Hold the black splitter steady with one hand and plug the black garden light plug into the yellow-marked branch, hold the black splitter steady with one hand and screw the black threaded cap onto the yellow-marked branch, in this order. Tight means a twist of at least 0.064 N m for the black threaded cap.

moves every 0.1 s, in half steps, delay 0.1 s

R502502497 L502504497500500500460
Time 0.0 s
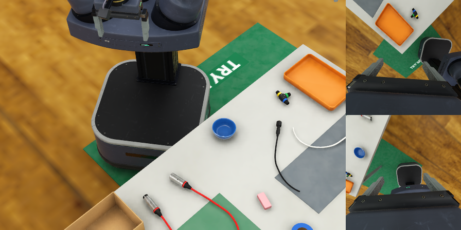C553 R455752509500600500402500518110e417702574 L586760551500600500402500518110e526694596

L498512489500496500460
L492524477500490500460
L485542460500484500500
L478556445502478501463
L475564435502474501500
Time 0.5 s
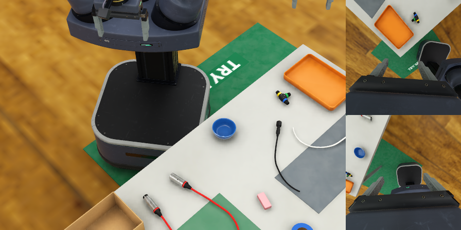C553 R455752509500600500402500518110e417702574 L584766545500600500400500509076e527695595

L474568433500474500500
L475570435498474499500
L474572437500472500500
L475572438500472500500
L477572439500472500500
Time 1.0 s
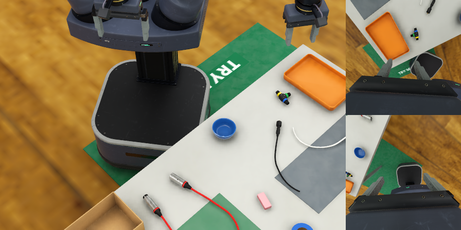C553 R455752509500600500402500518110e417702574 L576784528500600501401500483060e535698586

L476574441500474500500
L477578442499474502500
L480580449497474500500
L484576457498474499500
L488566469500478500500
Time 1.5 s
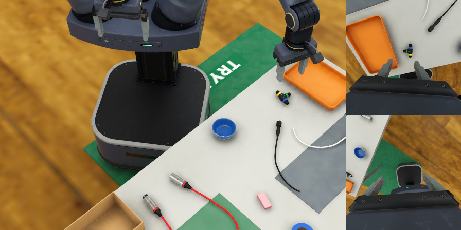C553 R455752509500600500402500518110e416702575 L570804513500600500409500459060e543705573

L496552482500486500500
L499532492500492500500
hold
L501506498
hold
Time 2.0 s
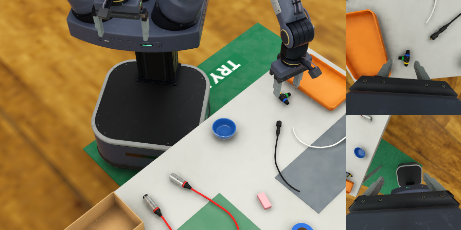C553 R455752509500600500402500518110e416702575 L568813510500600500413500450060e545709566

hold
L502502497
L502504497500500500489
L501510496
L501516496
L502522494
L502526494
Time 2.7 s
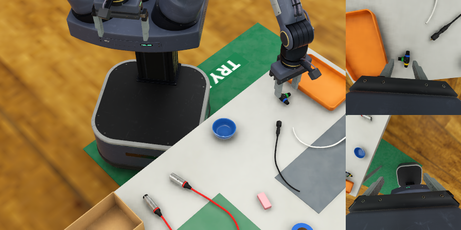C553 R455752509500600500402500518110e416702575 L568814510500600500413500451049e546710566

L502528494500502500500
L502526497
L502522497
L502516497
hold
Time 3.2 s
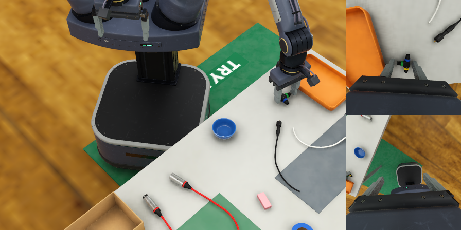C553 R455752509500600500402500518110e416702575 L568820509500600500413500451049e547712563

hold
L501504498500500500470
hold
hold
hold
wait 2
